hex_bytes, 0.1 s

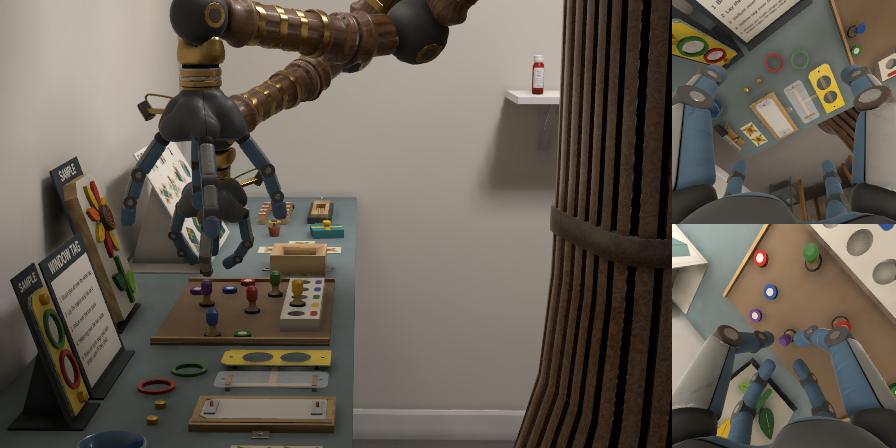R -240 460 1945, -10 92 37, -6 36 -93, 46, tips 0 -33 179, 33 0 179, 0 32 179, -33 0 179. L -192 286 1504, 0 100 0, -20 0 98, 195, tips 0 110 179, 110 0 179, 0 -110 179, -110 0 179. Base. Camera 1365, 0 20 98, 100 0 0

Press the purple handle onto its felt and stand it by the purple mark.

7F47FE8167AA8438CBC39800800800800800800800800800800800800800800800800800800000800800800800800800800800800800800800800800800
